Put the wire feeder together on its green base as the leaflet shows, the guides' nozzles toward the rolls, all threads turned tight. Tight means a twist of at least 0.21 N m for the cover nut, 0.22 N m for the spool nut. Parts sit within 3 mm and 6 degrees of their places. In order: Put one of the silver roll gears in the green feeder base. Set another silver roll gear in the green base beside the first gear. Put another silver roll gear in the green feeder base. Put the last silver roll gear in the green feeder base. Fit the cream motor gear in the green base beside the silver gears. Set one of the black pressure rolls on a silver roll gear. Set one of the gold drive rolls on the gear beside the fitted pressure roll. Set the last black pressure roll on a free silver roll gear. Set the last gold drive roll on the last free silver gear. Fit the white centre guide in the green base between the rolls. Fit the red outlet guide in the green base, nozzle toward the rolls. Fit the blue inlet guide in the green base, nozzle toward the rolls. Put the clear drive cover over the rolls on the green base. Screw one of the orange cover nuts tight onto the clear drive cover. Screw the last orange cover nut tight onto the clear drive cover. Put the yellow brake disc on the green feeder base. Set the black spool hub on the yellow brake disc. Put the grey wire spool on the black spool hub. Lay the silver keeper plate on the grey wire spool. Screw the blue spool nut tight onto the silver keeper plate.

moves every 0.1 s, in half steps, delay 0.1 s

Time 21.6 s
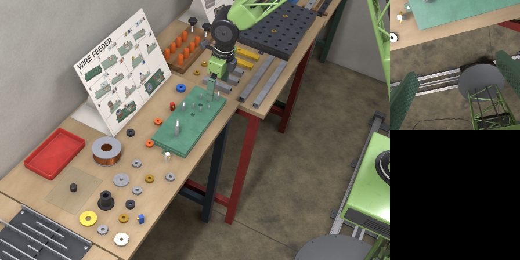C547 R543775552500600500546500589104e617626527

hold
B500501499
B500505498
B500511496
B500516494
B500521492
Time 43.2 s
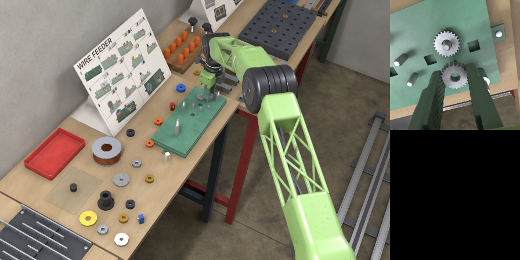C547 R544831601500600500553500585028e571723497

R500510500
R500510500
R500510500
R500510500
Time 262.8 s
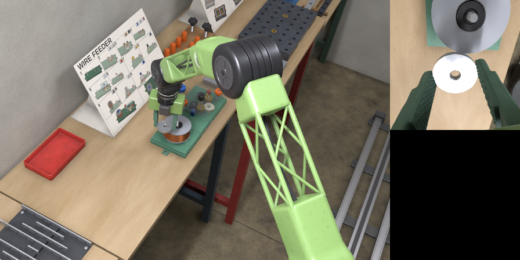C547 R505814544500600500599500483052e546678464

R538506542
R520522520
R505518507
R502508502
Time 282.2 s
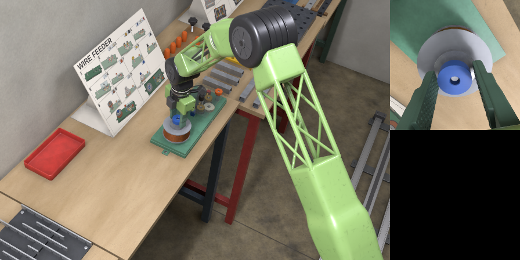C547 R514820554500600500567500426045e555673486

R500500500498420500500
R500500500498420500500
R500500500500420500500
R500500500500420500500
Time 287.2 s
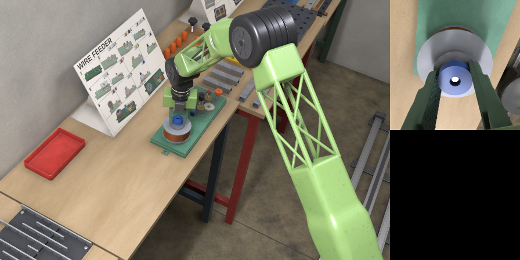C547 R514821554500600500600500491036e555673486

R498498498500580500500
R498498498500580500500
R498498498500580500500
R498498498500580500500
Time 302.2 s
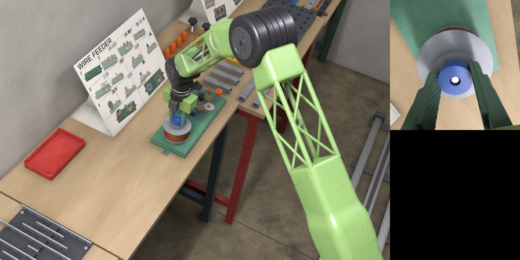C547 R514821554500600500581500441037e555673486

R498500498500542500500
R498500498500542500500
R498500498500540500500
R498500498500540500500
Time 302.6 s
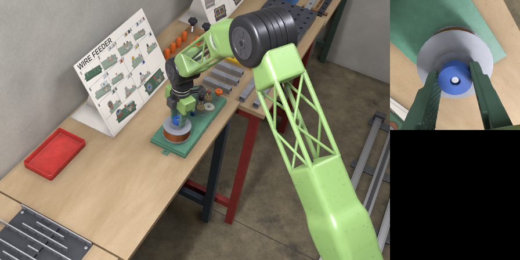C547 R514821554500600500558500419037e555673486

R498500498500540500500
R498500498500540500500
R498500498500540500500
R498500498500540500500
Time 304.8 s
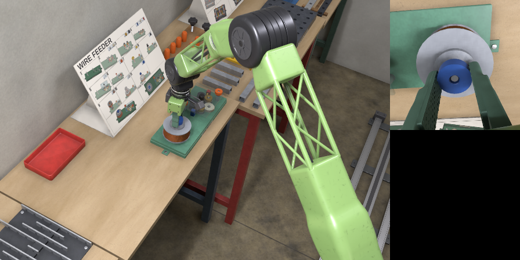C547 R514821554500600500469500405036e555673486

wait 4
R502500500
hold
hold
R502500500500504500510
R502500500500504500509
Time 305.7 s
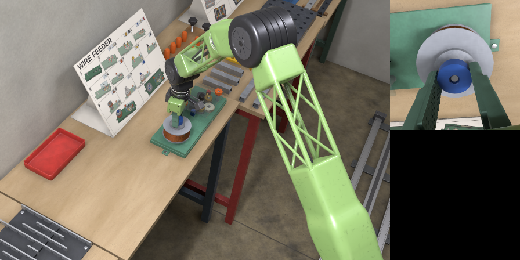C547 R514821554500600500468500405036e555673486

hold
hold
hold
hold
R500484500
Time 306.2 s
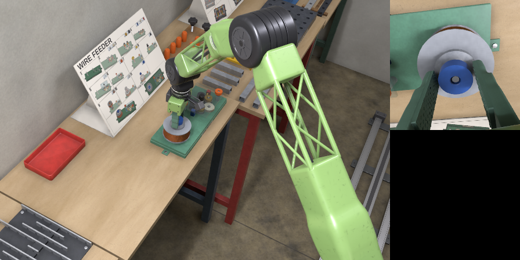C547 R514821554500600500466500406045e555673486

R500464498
R505444486500494500500
R509436473500488500540
R519446448500478500540
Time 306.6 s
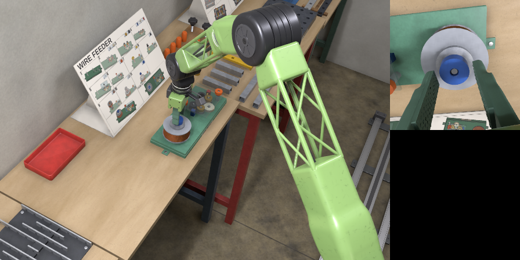C547 R515814553500600500468500405045e557669483

R529464428498468500540
R532472419498464498540
R530474419500462498536
R530474421500464500500
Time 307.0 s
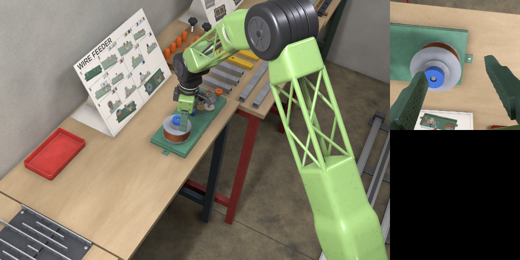C547 R520805539500600500489500401082e562656473

R529476426498468500500
R524480444498474500500
R516486461498482500500
R508494481
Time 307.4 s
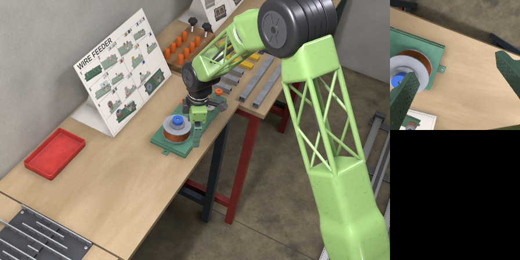C547 R527799524500600500514500401104e566646463

R501500494500498500500
R500500500
hold
hold
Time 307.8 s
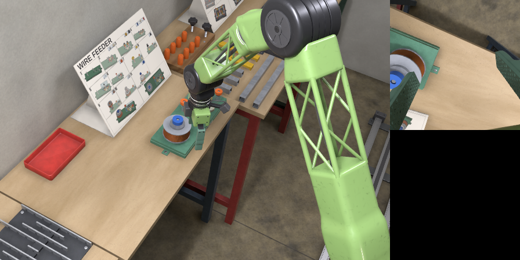C547 R528799521500600500518500402104e567644461

hold
hold
hold
hold
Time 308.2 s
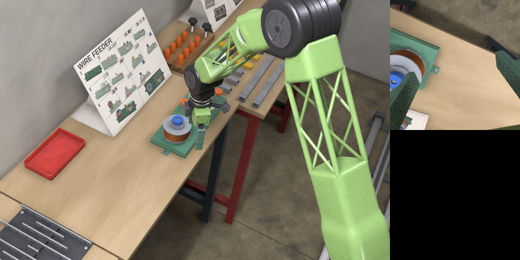C547 R528799521500600500518500402104e567644461

hold
hold
hold
hold
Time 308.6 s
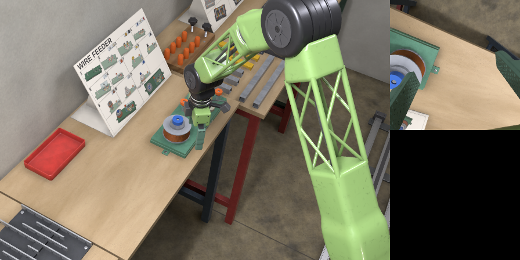C547 R528799521500600500518500402104e567644461

done
